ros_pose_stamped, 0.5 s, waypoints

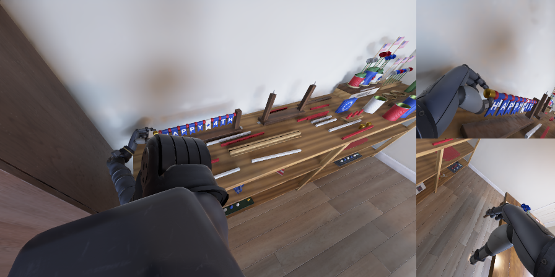R 512 -200 1177, 0 0 -100, 100 0 0, 96, tips 15 -12 123, 21 106 124, 4 106 125, -13 107 122, -28 104 102. L -10 676 975, 99 9 -13, 1 -87 -50, 10, tips 15 -29 124, 15 -63 125, 7 -44 65, -10 -41 59, -22 -41 53. Base. Head 70 46. Camera 78 76 1487, 24 65 -72, 94 -34 0
right_pose: {position: {x: 0.5121, y: -0.2000, z: 1.1767}, orientation: {x: -0.707, y: -0.707, z: 0.000, w: 0.000}}
right_gripper: {position: 0.0960}
right_thumb: {thumb_x: 0.0150, thumb_y: -0.0120, thumb_z: 0.1231}
right_index: {index_x: 0.0211, index_y: 0.1057, index_z: 0.1242}
right_middle: {middle_x: 0.0040, middle_y: 0.1063, middle_z: 0.1253}
right_ring: {ring_x: -0.0125, ring_y: 0.1067, ring_z: 0.1216}
right_little: {little_x: -0.0281, little_y: 0.1044, little_z: 0.1022}
left_pose: {position: {x: -0.0099, y: 0.6764, z: 0.9753}, orientation: {x: -0.736, y: 0.161, z: -0.627, w: 0.199}}
left_gripper: {position: 0.0103}
left_thumb: {thumb_x: 0.0153, thumb_y: -0.0285, thumb_z: 0.1240}
left_index: {index_x: 0.0152, index_y: -0.0633, index_z: 0.1252}
left_middle: {middle_x: 0.0068, middle_y: -0.0443, middle_z: 0.0648}
left_ring: {ring_x: -0.0097, ring_y: -0.0407, ring_z: 0.0586}
left_little: {little_x: -0.0217, little_y: -0.0408, little_z: 0.0527}
base: {forward: 0.0000, left: 0.0000, turn_left: 0.000}
head: {pan: 1.222, tilt: 0.801}

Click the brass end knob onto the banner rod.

right_pose: {position: {x: 0.5116, y: -0.2004, z: 1.1769}, orientation: {x: -0.707, y: -0.707, z: 0.000, w: 0.000}}
left_pose: {position: {x: -0.0142, y: 0.6754, z: 0.9757}, orientation: {x: -0.736, y: 0.161, z: -0.627, w: 0.200}}
left_gripper: {position: 0.0130}
left_thumb: {thumb_x: 0.0153, thumb_y: -0.0258, thumb_z: 0.1240}
left_index: {index_x: 0.0151, index_y: -0.0659, index_z: 0.1253}
left_middle: {middle_x: 0.0068, middle_y: -0.0438, middle_z: 0.0652}
left_ring: {ring_x: -0.0098, ring_y: -0.0405, ring_z: 0.0588}
left_little: {little_x: -0.0214, little_y: -0.0408, little_z: 0.0526}
base: {forward: -0.0001, left: 0.0000, turn_left: 0.000}
head: {pan: 1.220, tilt: 0.800}
